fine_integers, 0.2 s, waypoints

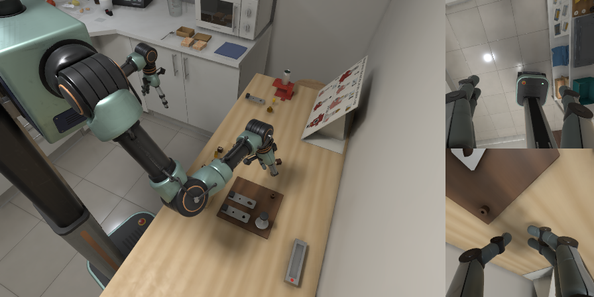R 492 -462 980, 25 -19 -95, 44 90 -6, 25, tips 0 -22 145, 12 21 147, -12 21 146. L 474 185 989, 0 0 -100, 0 -100 0, 126, tips 0 75 145, 12 -74 147, -12 -74 147. Base. Camera -91 -688 1789, 51 40 -76, 65 -76 3
49183,-46230,97996,6270,27713,-1850,2524,0,-2182,14531,1152,2052,14663,-1152,2052,14646,47368,18548,98864,-31407,0,34,12610,0,7515,14544,1152,-7409,14653,-1152,-7409,14653,0,0,0

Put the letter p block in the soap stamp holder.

53122,-45576,97466,8559,24640,-2336,2547,0,-2185,14527,1151,2072,14659,-1151,2065,14642,47374,18521,98872,-31415,0,17,12610,0,7516,14543,1151,-7410,14652,-1152,-7410,14652,3,-4,4
